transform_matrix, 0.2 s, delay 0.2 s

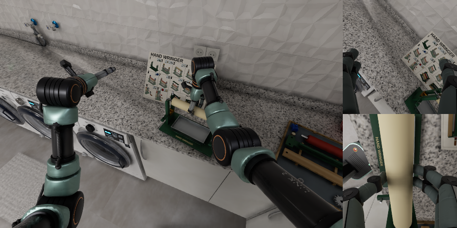R 654 -113 193, -1 0 -100, 84 -54 -1, 36, tips 0 -27 145, 12 26 146, -12 26 146. L 634 288 384, 87 7 -49, 29 -87 40, 126, tips 0 75 145, 12 -74 147, -12 -74 147. Base. Head 0 49. Camera 135 0 756, 66 0 -75, 0 -100 0
right matrix: 0.539 0.842 -0.007 0.654 0.843 -0.539 0.000 -0.113 -0.003 -0.006 -1.000 0.193; gripper: 0.036; thumb: 0.000 -0.027 0.145; index: 0.012 0.026 0.146; middle: -0.012 0.026 0.146
left matrix: 0.396 0.295 0.870 0.634 0.489 -0.869 0.072 0.288 0.777 0.397 -0.488 0.384; gripper: 0.126; thumb: 0.000 0.075 0.145; index: 0.012 -0.074 0.147; middle: -0.012 -0.074 0.147
base: 0.000 0.000 0.000
head: 0.000 0.850

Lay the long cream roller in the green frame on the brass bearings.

right matrix: 0.539 0.842 0.001 0.654 0.842 -0.539 -0.001 -0.113 0.000 0.001 -1.000 0.144; gripper: 0.021; thumb: 0.000 0.000 0.135; index: 0.012 0.005 0.139; middle: -0.012 0.005 0.140
left matrix: 0.395 0.294 0.870 0.633 0.490 -0.869 0.071 0.288 0.777 0.398 -0.487 0.384
head: -0.002 0.850
